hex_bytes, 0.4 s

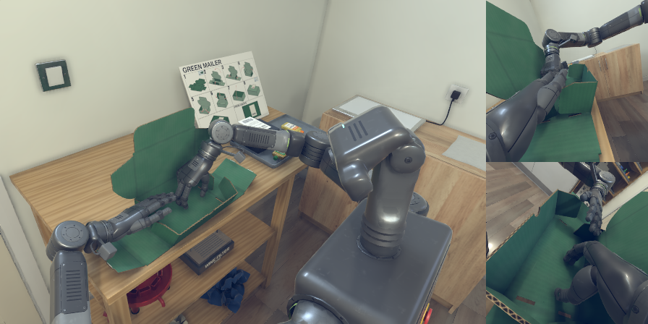R -89 653 740, -4 100 3, -68 -1 -73, 57, tips 14 11 124, 24 82 125, 6 82 125, -10 41 65, -22 39 59. L -161 647 585, 55 79 27, -36 51 -78, 30, tips 56 -104 74, 26 -143 97, 5 -153 103, -17 -145 97, -38 -125 83. Base. Camera 1531, 5 56 82, 100 -9 0

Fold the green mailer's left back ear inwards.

8097FF7EE8008008006C880080080080080080080080080080080080080080080080D803807800800800B008008008008008008008008008008008008007E87DE7D5800800800
